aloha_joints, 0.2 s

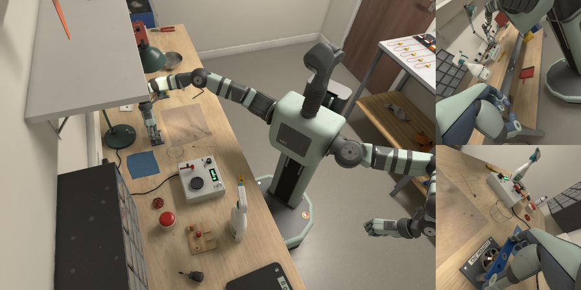R joints 136 63 -16 45 -50 -79 -68, 416 -577 59, 0 0 -100, 52 85 0, 81, tips 13 -8 104, 18 87 105, 3 86 105, -10 82 102. L joints 57 116 140 111 84 -54 -149, 249 429 115, -1 0 -100, -34 94 0, 6, tips 14 -26 90, 15 -53 92, 5 -36 63, -9 -34 56. Torso joints 668. Base. Camera 924 238 1115, -48 -39 -79, -65 76 2
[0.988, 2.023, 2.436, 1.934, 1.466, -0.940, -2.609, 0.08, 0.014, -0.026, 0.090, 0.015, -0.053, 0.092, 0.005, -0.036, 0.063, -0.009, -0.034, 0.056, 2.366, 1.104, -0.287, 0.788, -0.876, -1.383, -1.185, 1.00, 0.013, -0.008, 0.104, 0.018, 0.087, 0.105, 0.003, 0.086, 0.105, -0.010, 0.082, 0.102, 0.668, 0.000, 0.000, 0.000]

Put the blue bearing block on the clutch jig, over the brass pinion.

[0.988, 2.022, 2.436, 1.934, 1.466, -0.940, -2.609, 0.07, 0.014, -0.026, 0.090, 0.014, -0.053, 0.092, 0.005, -0.036, 0.062, -0.009, -0.034, 0.056, 2.350, 1.108, -0.283, 0.789, -0.875, -1.372, -1.196, 0.84, 0.012, 0.003, 0.106, 0.018, 0.083, 0.107, 0.004, 0.081, 0.105, -0.010, 0.082, 0.102, 0.668, 0.000, 0.000, 0.000]
